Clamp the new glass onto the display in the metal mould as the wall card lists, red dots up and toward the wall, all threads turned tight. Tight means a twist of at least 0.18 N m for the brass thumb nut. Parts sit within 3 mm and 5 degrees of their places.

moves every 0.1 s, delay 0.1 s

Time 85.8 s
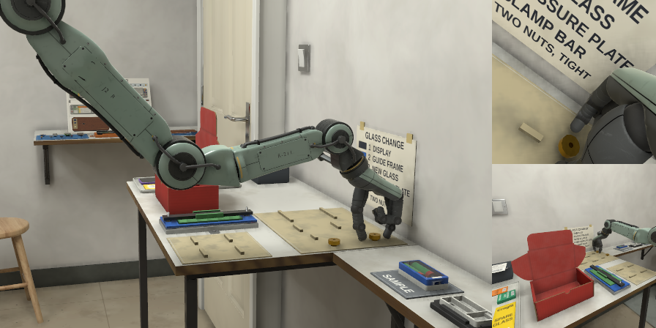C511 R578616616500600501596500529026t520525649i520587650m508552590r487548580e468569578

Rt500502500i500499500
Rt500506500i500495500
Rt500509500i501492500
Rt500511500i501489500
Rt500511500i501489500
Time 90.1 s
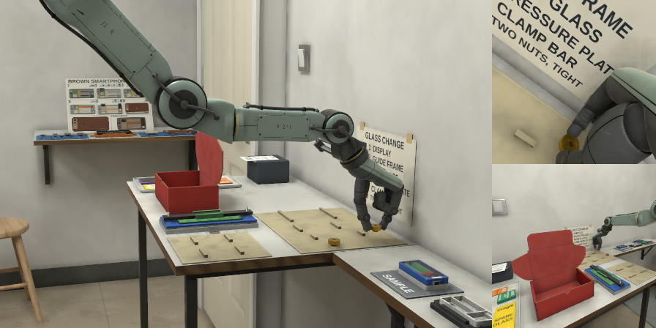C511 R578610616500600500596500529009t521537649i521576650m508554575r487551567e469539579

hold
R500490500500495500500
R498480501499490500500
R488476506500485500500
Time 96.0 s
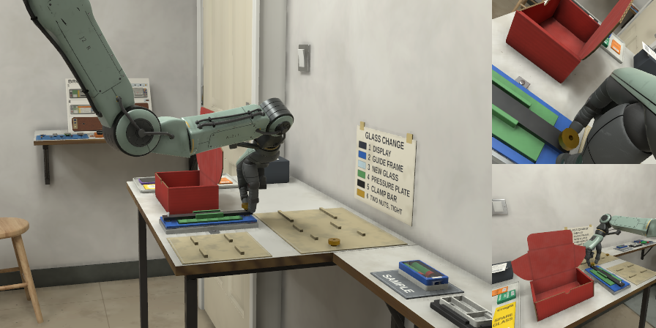C511 R507608654500600500470500595014t520533649i520581650m508552589r487549579e446552584

R492500510500499499500
R484500504i500499500
R481499496i500501500
R485500490t503504500
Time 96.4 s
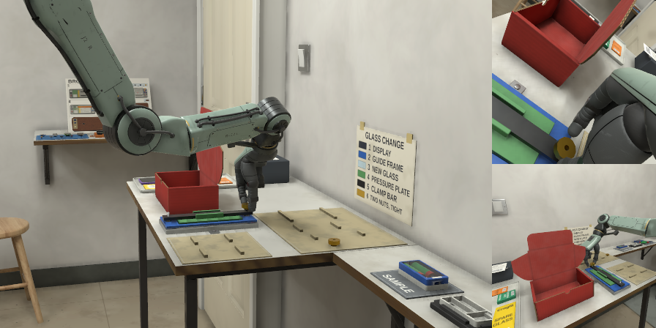C511 R502608655501600500470500595018t517528649i521579650m508552589r487549579e442554583

R494501487t504506499
R506500489t501503500
R516500496t500501500
R519500504t499499500i499500500
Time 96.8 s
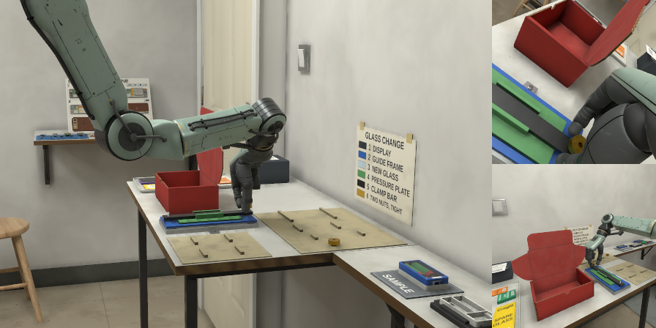C511 R503608651500600500469500595015t520534649i521583650m508552589r487549579e443554582

R516500511499499500500
R505500513i500495499
R492500511i500497500
R484500504i500499500
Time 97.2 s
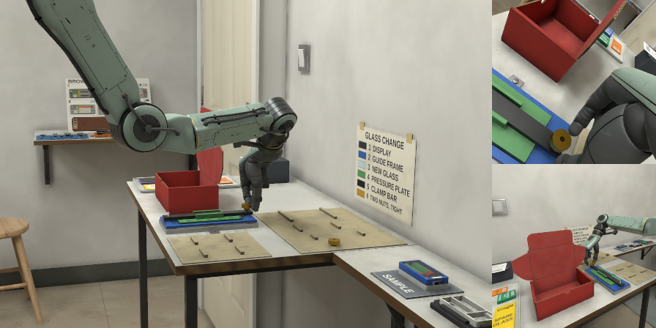C511 R505608656500600499468501595015t518532649i520579650m508552589r487549579e446552585

R481499495t501501500
R485500489
R495500487t504506499
R507500490t502503500
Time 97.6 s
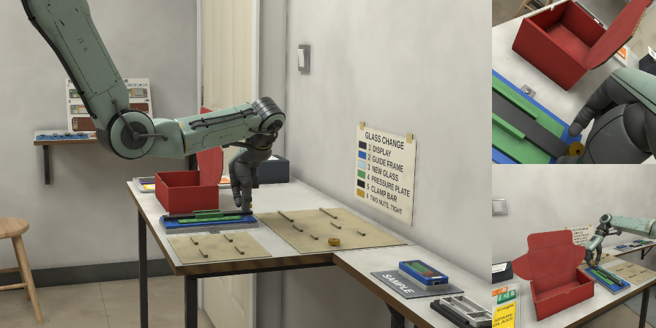C511 R500608652501600499468501595014t519532649i520579650m508552589r487549579e441555582

R516501496500499501500t500501500
R518500504
R515500511
R506500513500500499500t500499500i500495499
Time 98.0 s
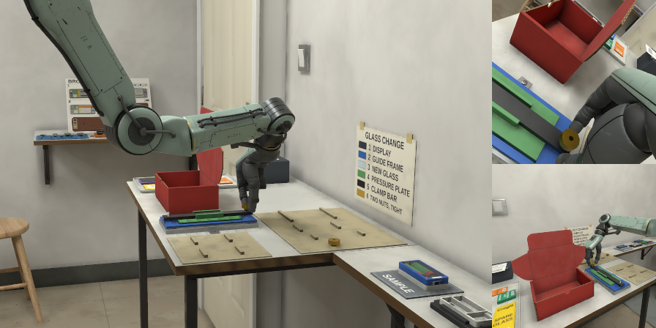C511 R506608654500600499468500595014t520533649i520581650m508552589r487549579e447551584

R493499511
R484500504i500499500
R480500495i500501500
R484500489t504504499
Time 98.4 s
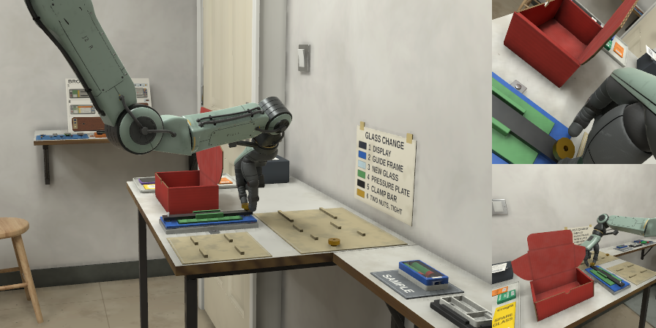C511 R502608655501600500468501595018t517528649i520579650m508552589r487549579e443553583

R495500486t504506499
R507500489t501503500
R516501496500499501500
R518500505t499500500
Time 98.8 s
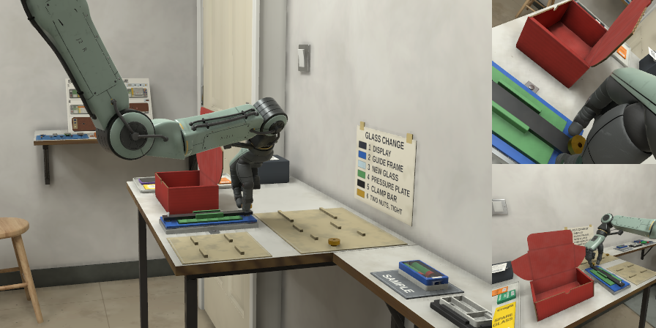C511 R503608651500600500467500594015t520533649i521583650m508552589r487549579e443554582

R516500512i499497500
R505501513i500495500
R492500510
R484499503i500499500
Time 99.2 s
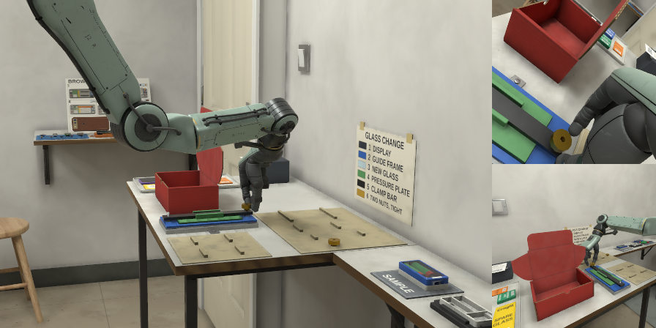C511 R505608656500600499467500594015t518532648i520579650m508552589r487549579e447551585

R481499495t501501500
R484500490500499500500t504504500
R495500487t505506500
R507500490t502503500
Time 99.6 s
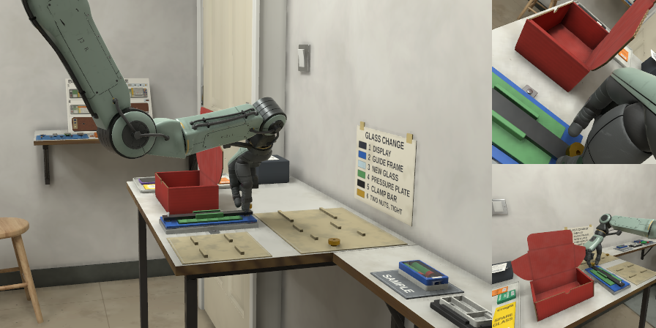C511 R500608652501600500466501594014t520533649i520579650m508552589r487549579e442554582

R516500496t500501500
R518500504t499499500
R515500511i500497499
R505500513i500495499
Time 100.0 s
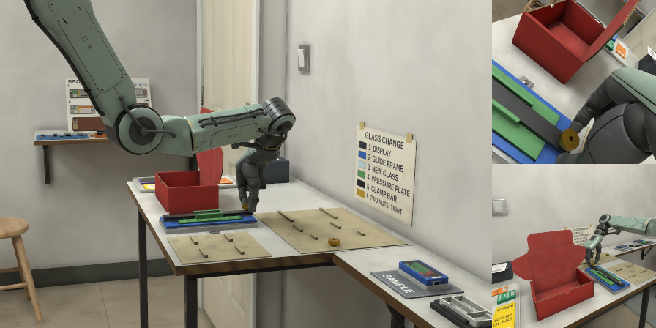C511 R506608654500600500466500594014t520533649i520581650m508552589r487549579e447551584

R492500511500499500500
R484499504i500499500
R481499495
R485500489t504505499i500501500
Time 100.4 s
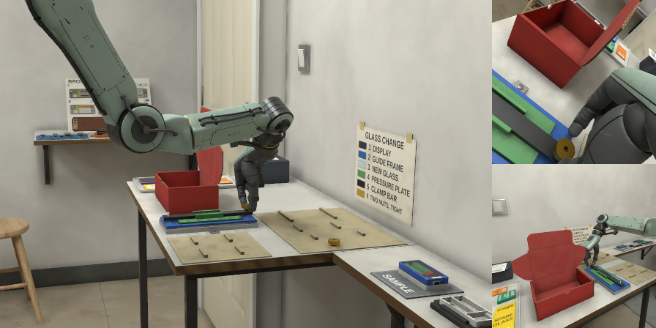C511 R502608655500600499465501594018t516528649i520579650m508552589r487549579e444553584

R495500487t504507499
R507500490t502503500
R516501496t500501500
R518501504500499500500t499499500
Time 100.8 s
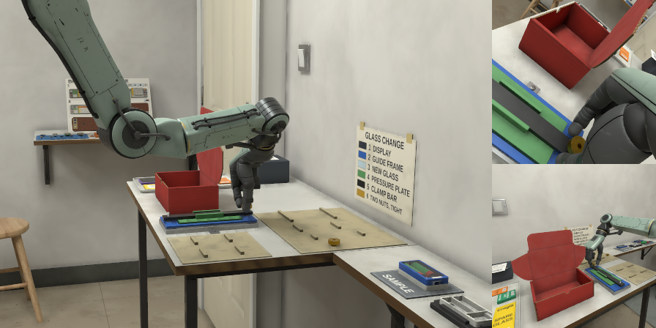C511 R503608652500600500465500594014t520534649i521582650m508552589r487549579e444553582

R515500512
R505500513i500495499
R492500510
R484500503i500499500
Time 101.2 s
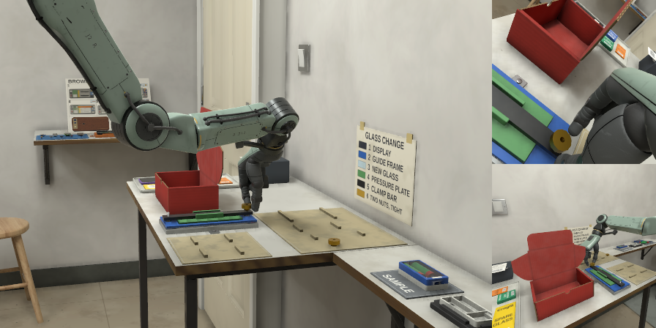C511 R505608656500600500464500593015t518532649i520579650m508552589r487549579e447551586

R481499495
R485500489t504504500
R495500487t505506500
R507500490500499500500
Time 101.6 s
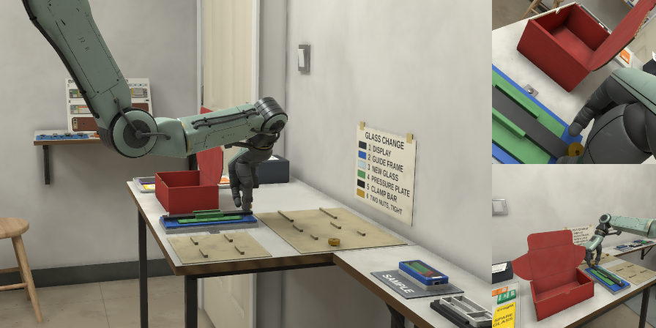C511 R500608652501600500464500593014t519532649i520579650m508552589r487549579e442554582

R516501497t500501500
R518501505t499499500
R515500511
R508500511i500496499
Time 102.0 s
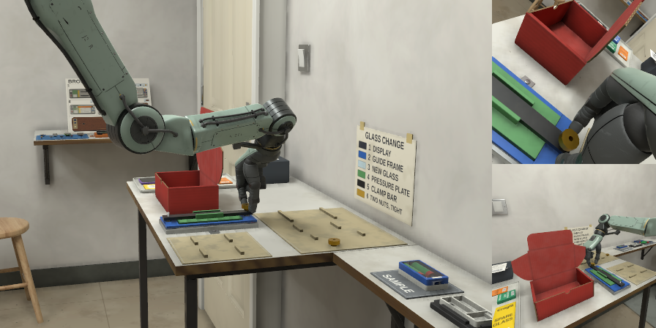C511 R506608654500600500463500593014t520533649i520581650m508552589r487549579e448551585

R503500506500500500500
hold
hold
hold
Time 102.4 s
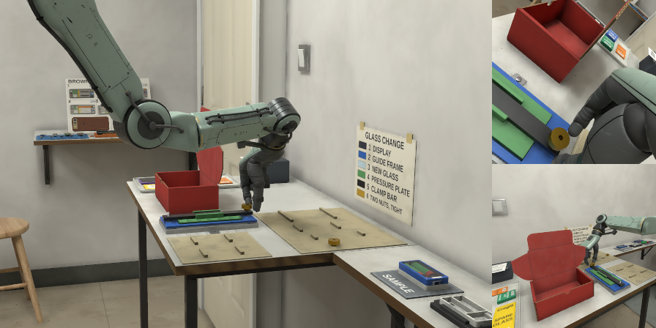C511 R507608655500600500463500593014t520533649i521579650m508552589r487549579e449550586

R492500503
R485500504
R482500498
R482500492i500501500
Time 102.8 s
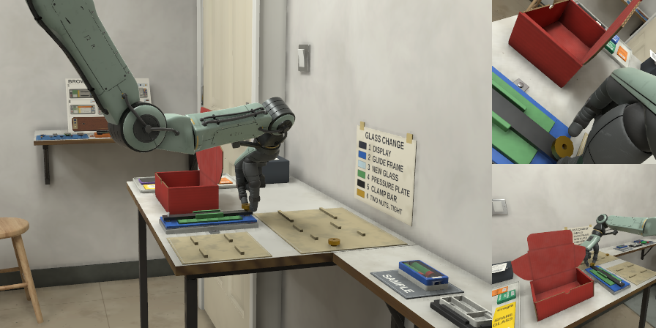C511 R503608656501600500463501593018t516528649i521579650m508552589r487549579e445552585

R490500488t504506499
R501500487500499500500t503506499
R513500493t501502499
R519501501t500499500
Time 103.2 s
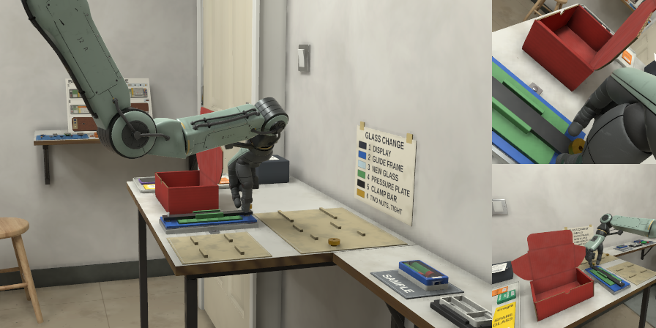C511 R502608651501600500462500593013t520534648i521580650m508552589r487549579e444553582

R517500510
R510500514i499495500
R497500512
R487499507500500500500
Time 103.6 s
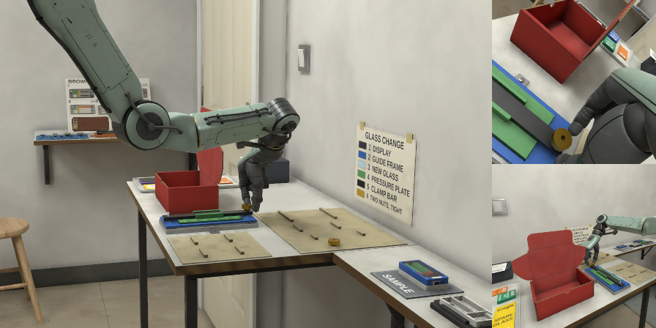C511 R506608656500600500462500593014t520533649i520580650m508552589r487549579e448550586

R482499498i500500499
R482500491t503503500
R490501487t504506500i500501500
R501500487t503506499
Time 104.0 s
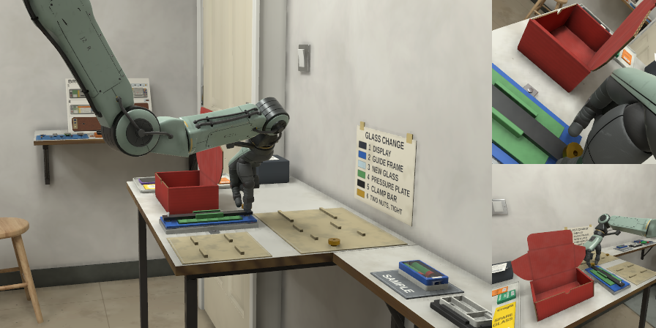C511 R500608653501600500462500593015t519532649i520579650m508552589r487549579e443554583

R512500494t500502500
R519500501500499500500
R517500509t499499500i500499500
R510500514
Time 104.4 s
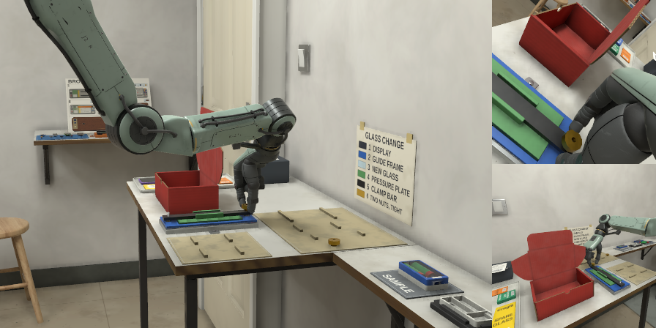C511 R506608653500600500461500592015t520534649i520583651m508552589r487549579e448551585

R497500512i500496499
R487499507
R482500498i500499500
R482500491i500501500
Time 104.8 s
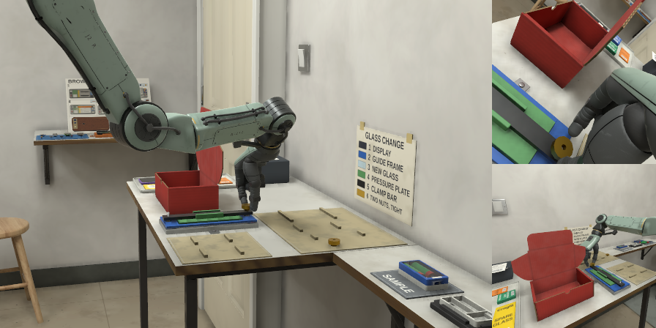C511 R503608656501600500461501592018t516528649i520579650m508552589r487549579e446552585

R490500487t505506499
R501500487t504506499
R512501494t501502500
R519500502500499501500t499500500
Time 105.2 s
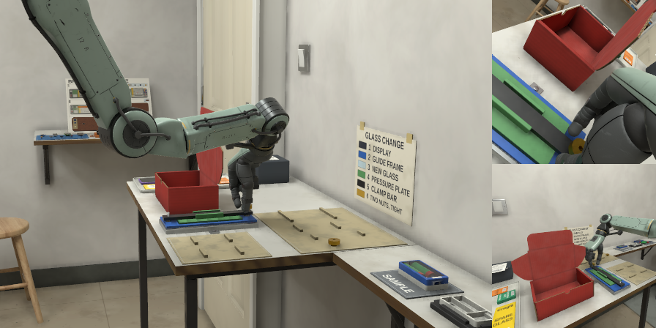C511 R502608651501600500461500592013t521534648i521580650m508552589r487549579e444553583

R516500509t499499500
R510500513t499499500i499496499
R497500512i500496500
R487499507i500499500
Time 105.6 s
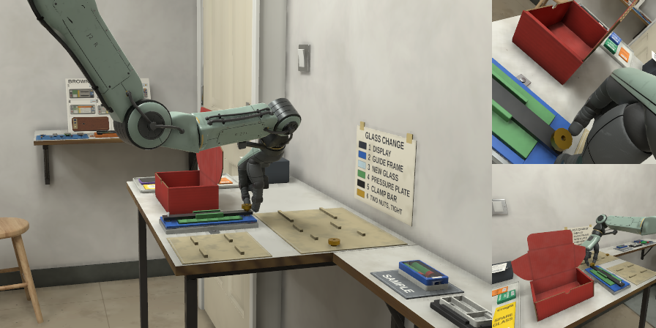C511 R506608656500600500460500592014t519533648i520580650m508552589r487549579e449550586

R482499498500500499500
R482500490t503503500
R490501487t505506500
R501500488t504506499
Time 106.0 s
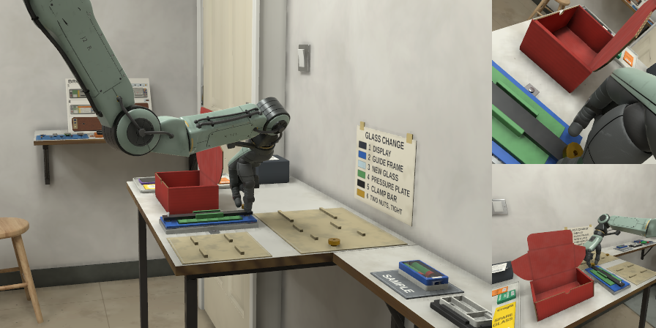C511 R500608653501600500460500592015t519532649i520579650m508552589r487549579e443554583

R512500494t501502500
R519500501t499500500
R516500509500499500500
R510500514t499499500
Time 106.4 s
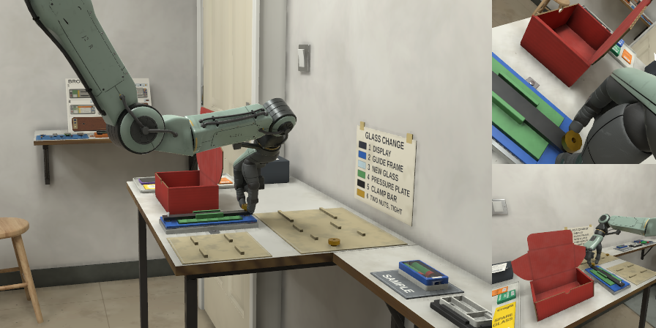C511 R506608653500600500460500591014t520534649i520582650m508552589r487549579e448551585

R498500512i500496500
R487500506i500499500
R482500498
R481500491
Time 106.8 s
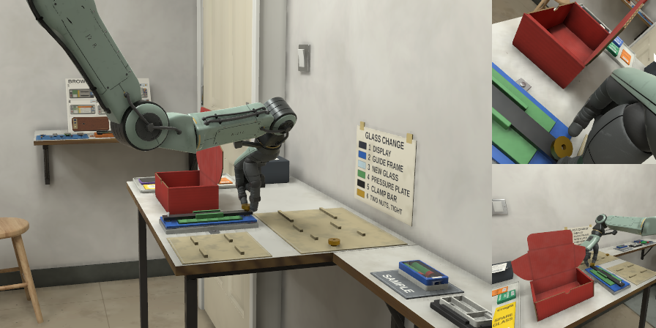C511 R503608656501600500460501591018t516528649i520579650m508552589r487549579e446552585

R490500487t505506499
R502500487t504506499
R512501494t501502500
R518501502t499500500
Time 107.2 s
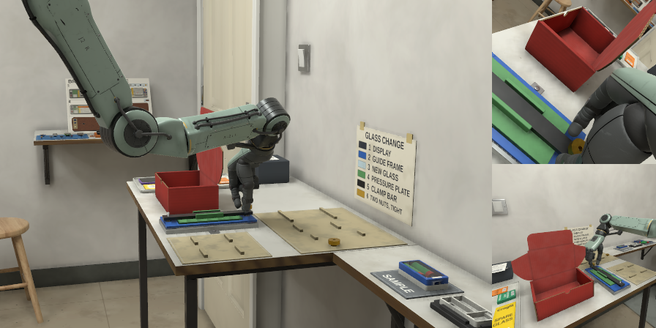C511 R502608651500600500459500591013t520534648i521580650m508552589r487549579e445553583

R516500509
R510500514
R498500512500499500500t500499500i500496499
R487499506i500499500
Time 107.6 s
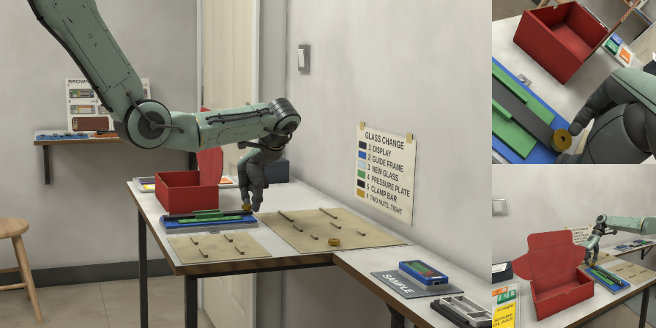C511 R506608656500600500459500591014t519533648i521580650m508552589r487549579e449550587

R482499497
R481500490t503503500
R490500487t505506500
R502500488t503506500
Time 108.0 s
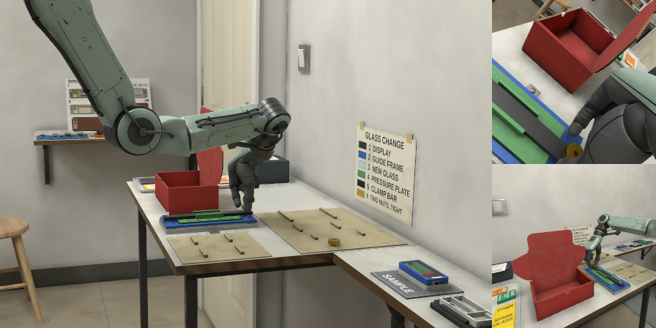C511 R500608653501600500459500591015t520532649i521580650m508552589r487549579e443553583

R513501494t501501500
R519501502t499500500
R516500510t499499500
R510500513
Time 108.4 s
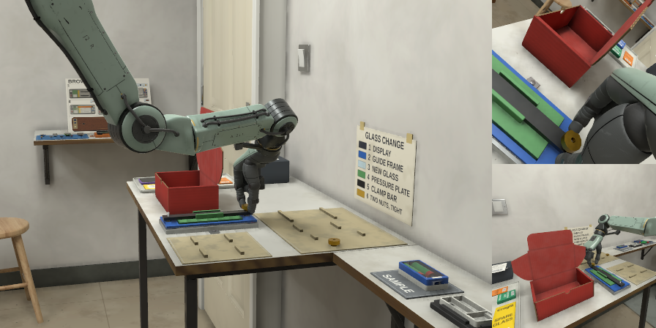C511 R506608653500600500458500591015t520533649i520582651m508552589r487549579e449550585

R504500509i500496499
R501500503i500499500
R500499500
hold
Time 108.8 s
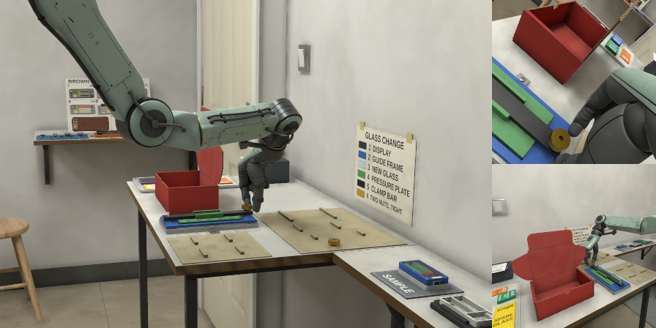C511 R507608656500600500458500591013t520533649i521579650m508552589r487549579e450549587

R499500500
R493500503500499500500
R486500504
R483500497500498500500
